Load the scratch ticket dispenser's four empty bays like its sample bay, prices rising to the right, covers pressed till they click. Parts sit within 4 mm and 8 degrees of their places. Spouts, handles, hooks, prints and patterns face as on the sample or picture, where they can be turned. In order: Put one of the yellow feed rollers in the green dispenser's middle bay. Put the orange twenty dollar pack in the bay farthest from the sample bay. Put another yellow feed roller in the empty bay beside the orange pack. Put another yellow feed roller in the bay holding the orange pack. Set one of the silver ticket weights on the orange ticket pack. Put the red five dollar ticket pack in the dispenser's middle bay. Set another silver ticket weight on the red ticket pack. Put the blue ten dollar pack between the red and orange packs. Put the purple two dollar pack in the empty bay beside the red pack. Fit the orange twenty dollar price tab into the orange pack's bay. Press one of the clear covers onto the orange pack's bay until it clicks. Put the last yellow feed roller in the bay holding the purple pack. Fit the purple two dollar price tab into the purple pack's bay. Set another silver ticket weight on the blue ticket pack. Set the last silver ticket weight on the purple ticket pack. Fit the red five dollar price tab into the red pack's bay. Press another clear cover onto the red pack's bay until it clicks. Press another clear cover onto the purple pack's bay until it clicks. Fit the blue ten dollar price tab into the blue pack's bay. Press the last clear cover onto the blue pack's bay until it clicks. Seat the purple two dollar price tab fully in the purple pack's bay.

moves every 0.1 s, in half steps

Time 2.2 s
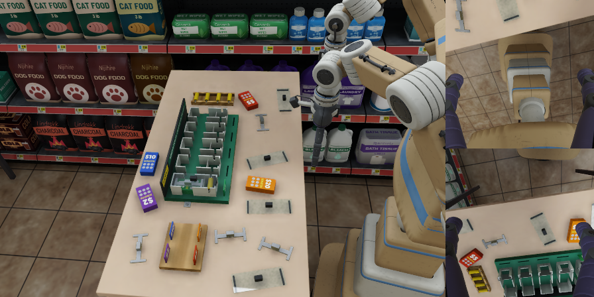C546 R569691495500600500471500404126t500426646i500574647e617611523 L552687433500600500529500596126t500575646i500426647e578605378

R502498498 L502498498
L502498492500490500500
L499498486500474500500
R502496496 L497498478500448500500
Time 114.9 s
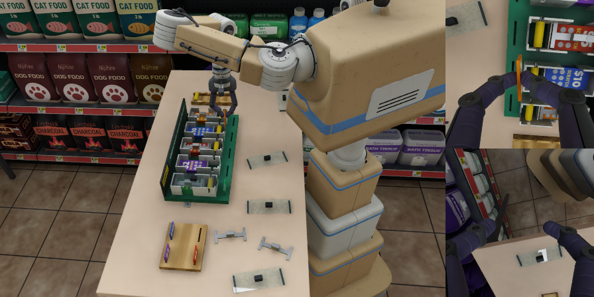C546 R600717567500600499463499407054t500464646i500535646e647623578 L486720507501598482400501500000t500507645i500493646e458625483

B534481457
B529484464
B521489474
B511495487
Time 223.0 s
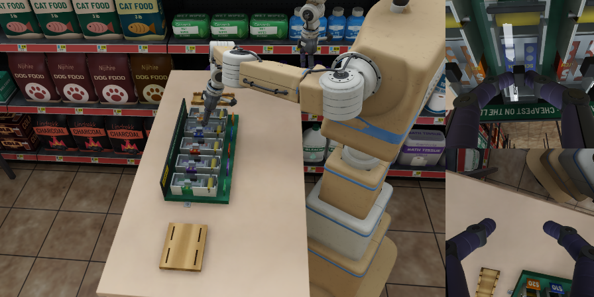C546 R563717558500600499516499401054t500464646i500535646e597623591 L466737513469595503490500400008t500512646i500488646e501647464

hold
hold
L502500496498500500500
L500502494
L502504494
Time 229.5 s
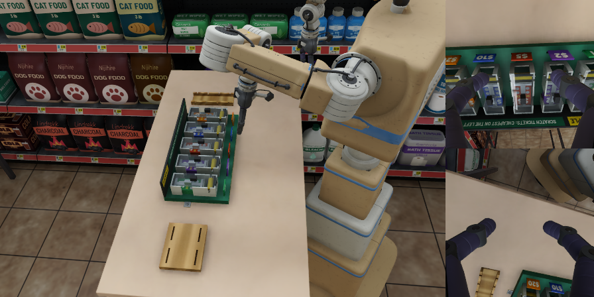C546 R563717558500600499516499401054t500464646i500535646e597623591 L499717489484599501490500400070t500544646i500457647e491621448

hold
L502498500
hold
L502498498
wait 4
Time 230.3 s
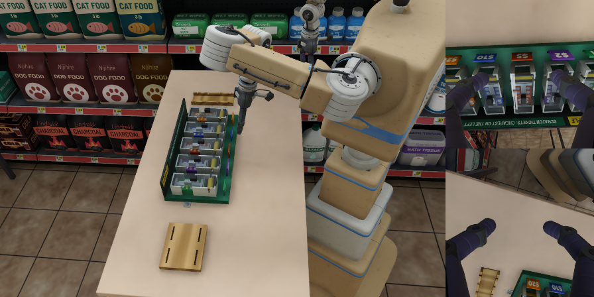C546 R563717558500600499516499401054t500464646i500535646e597623591 L499717490484599501490500400070t500544646i500457647e491621448

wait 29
L493510484500500498500t500502500i500503500
L484524467500500496500t500495500i500505500
L471544444499500490500
L462558426499500484500t500496500i500504500
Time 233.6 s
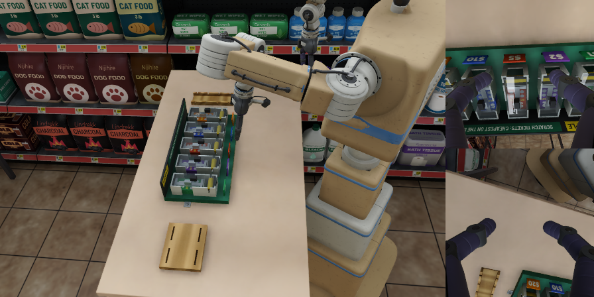C546 R563717558500600499516499401054t500464646i500535646e597623591 L497721486486599501490500400066t500542646i500459647e488625441

L456564422499500482500t500499500i500504500
L460562426499500484500t500494499i500511499e482536429
L471548446499500490500t500497500i500504500
L484534465500500494500t500499500i500498500
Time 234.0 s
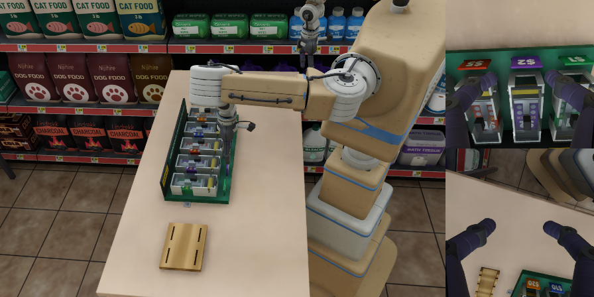C546 R563716558500600500516499401054t500464646i500535646e597623591 L488735469499600500490500400052t500536646i500468646e484632427

L495516484t500502500
Lt500502500
hold
hold
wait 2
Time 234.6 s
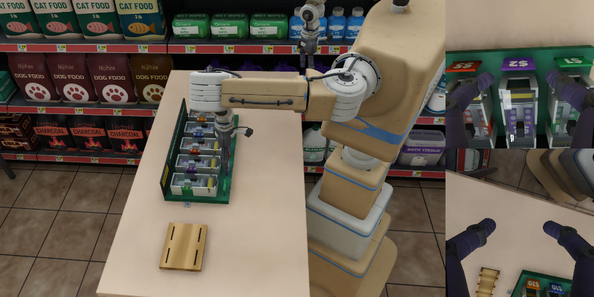C546 R563717558500600500516499401054t500464646i500535646e597623591 L487737467500600500490500400059t500538646i500463647e483634425

L502496502
hold
hold
hold
L502510500
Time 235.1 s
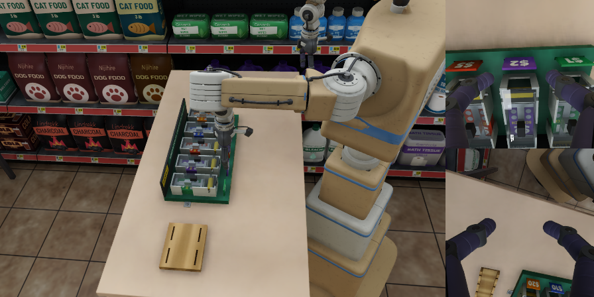C546 R563717558500600500516499401054t500464646i500535646e597623591 L487737468500600500490500400059t500538646i500463647e483634425

L502522500
L504530500
L504532500
L502530500e502536500
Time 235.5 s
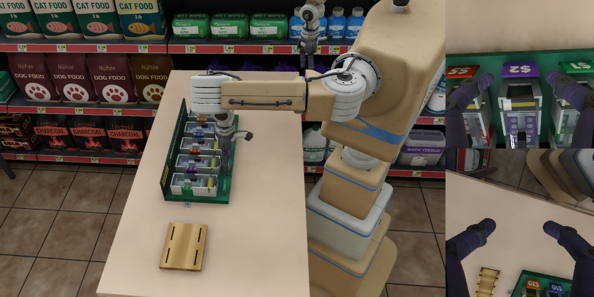C546 R563717558500600500516499401054t500464646i500535646e597623591 L487743468500600499490499400059t500538646i500462647e484638427

L502528500
L502516498
L502502500502500500500
hold
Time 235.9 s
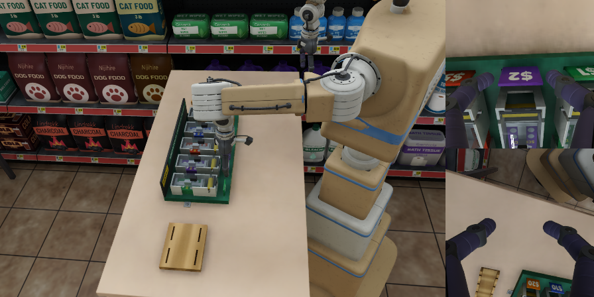C546 R563717558500600500516499401054t500464646i500535646e597623591 L487747468500600500490500400059t500538646i500462647e484642426

L504498498
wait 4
L502498498
hold
hold
hold
Lt500495500i500505500
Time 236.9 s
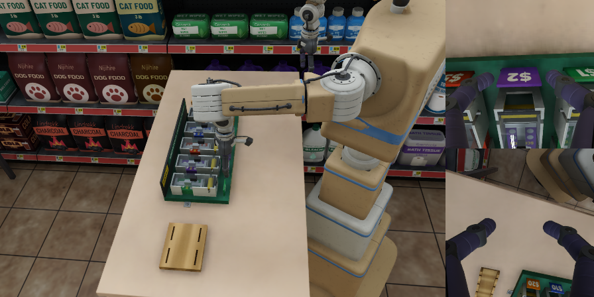C546 R563717558500600500516499401054t500464646i500535646e597623591 L487748468500600500490500400059t500538646i500462647e484643426

hold
Lt500495500i500505500
Lt500495500i500505500
Lt500495500i500505500
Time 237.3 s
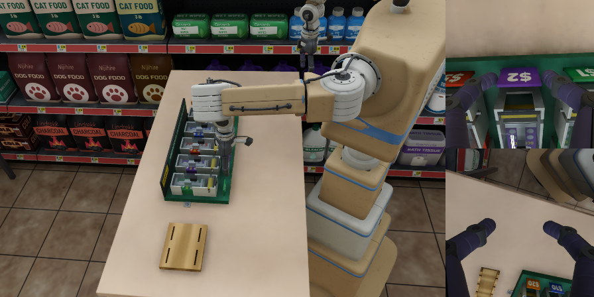C546 R563717558500600500516499401054t500464646i500535646e597623591 L487748468500600500490500400049t500533646i500467647e484643426

Lt500495500i500505500
Lt500499500i500501500
Lt500497499i500506499
Lt500493498i500512497
Lt500491498i500514497
Li500513497
Lt500490498i500514497
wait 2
L502494500t500491498
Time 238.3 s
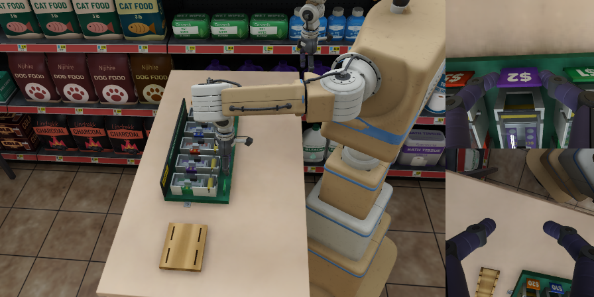C546 R563717558500600500516499401054t500464646i500535646e597623591 L487748468500600500490500400042t500529646i500470647e484643426

L498488502500500502500
L498486504
hold
hold
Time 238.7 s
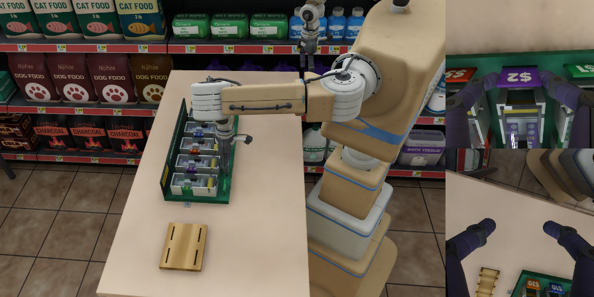C546 R563717558500600500516499401054t500464646i500535646e597623591 L486746468500600500490500400042t500529646i500470647e484642426

hold
L502498498
L502500498500498500500
L502504498
L502506500
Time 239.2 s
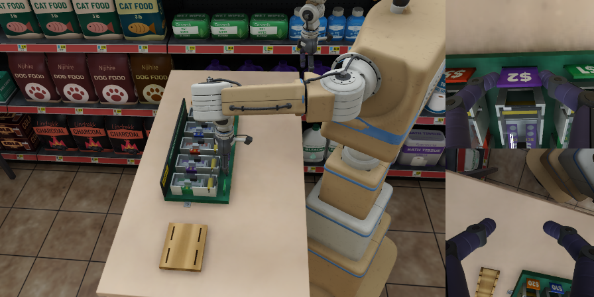C546 R563717558500600500516499401054t500464646i500535646e597623591 L486747468500600500491500400042t500529646i500470647e484642426

L502508498
L502510498
L502510498
L502508500
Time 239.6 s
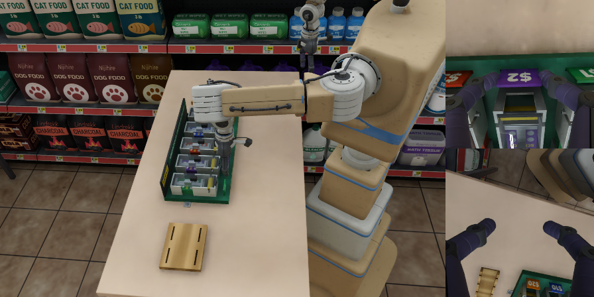C546 R563717558500600500516499401054t500464646i500535646e597623591 L486750468500600500491500400042t500529646i500470647e484644427

L502506500
L502504500
hold
hold
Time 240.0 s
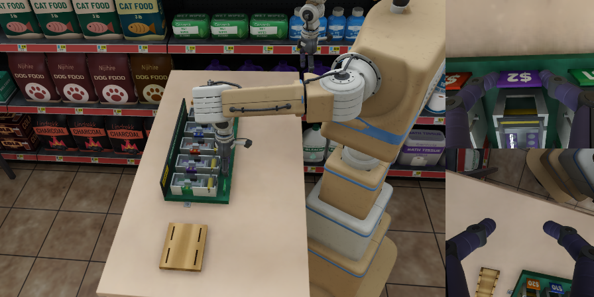C546 R563717558500600500516499401054t500464646i500535646e597623591 L486751468500600500491500400042t500529646i500470646e484645427

Lt500492498i500513497
Lt500496499i500506499
Lt500501500i500499500
Lt500503500i500497500
Lt500504500i500495500
Lt500513500i500487500
Lt500519500i500482500
Lt500516500
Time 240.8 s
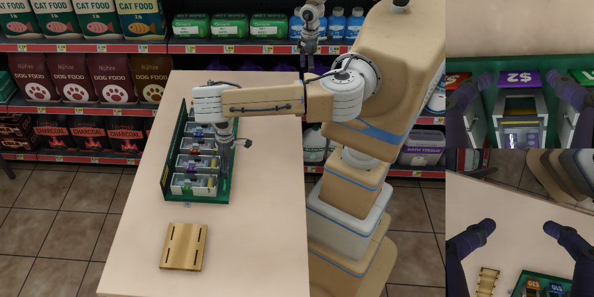C546 R563717558500600500516499401054t500464646i500535646e597623591 L486751468500600500491500400066t500542646i500459647e484645427

hold
hold
hold
hold
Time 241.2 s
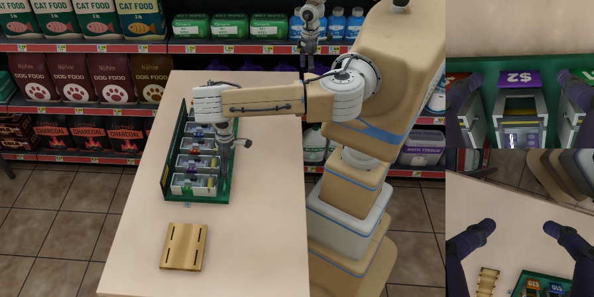C546 R563717558500600500516499401054t500464646i500535646e597623591 L486751468500600500491500400084t500551646i500450647e484645427

hold
L502492500
L504486500
L504464500
L504434500500500502500
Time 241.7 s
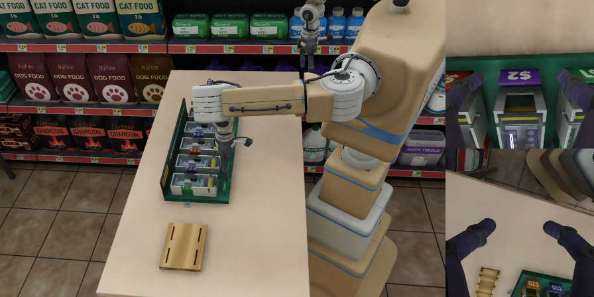C546 R563717558500600499516499401054t500464646i500535646e597623591 L486748468500600500491500400084t500551646i500450647e484643426

L513402515500500504500
Re498502498 L526382535500502508500e501426522
L537376552501502510500e508420544
L544380562499500512500e518422563
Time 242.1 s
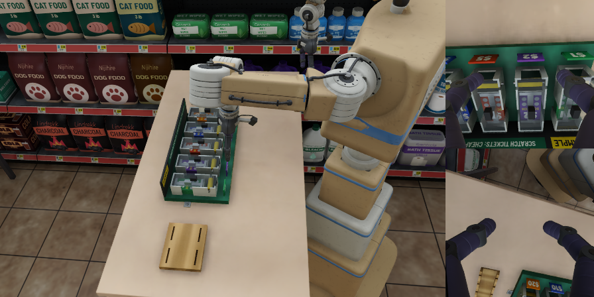C546 R563717558501600500516499401054t500464646i500535646e597623591 L490726474495600502490501400084t500551646i500450647e484629428

L539402558499500510500e522434563
L530430542498500506500e523440549
L517462521e518460529
L508484508
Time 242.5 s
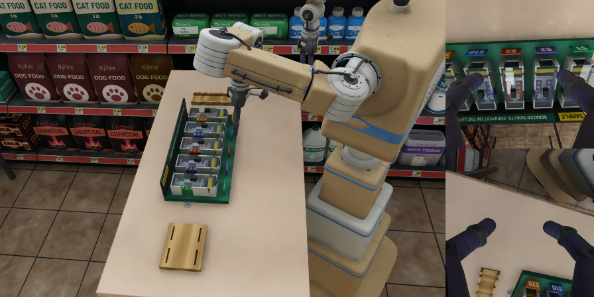C546 R563717558500600499516499401054t500464646i500535646e597623591 L496711483489599501491500400084t500551646i500450647e488617438

L502494500
hold
hold
hold
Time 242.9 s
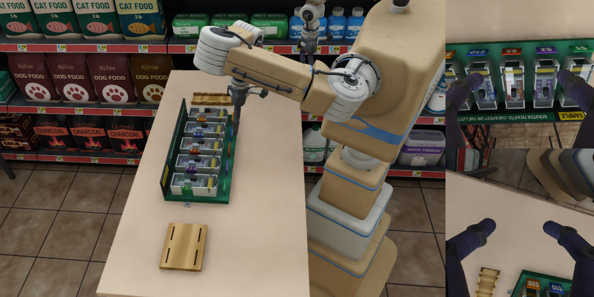C546 R563717558500600499516499401054t500464646i500535646e597623591 L496710484490599501491500400084t500551646i500450647e489616438

hold
hold
hold
hold
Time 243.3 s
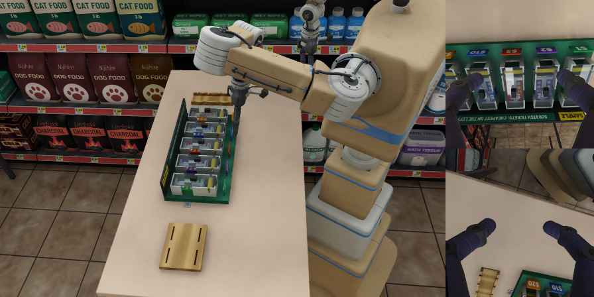C546 R563717558500600499516499401054t500464646i500535646e597623591 L496710484490599501491500400084t500551646i500450647e488616438

hold
hold
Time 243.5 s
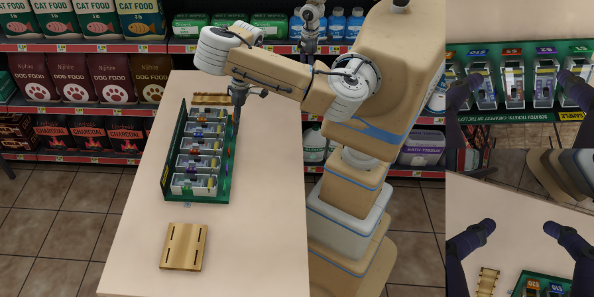C546 R563717558500600499516499401054t500464646i500535646e597623591 L496710484490599501491500400084t500551646i500450647e488616438

hold
hold
L502498498
done
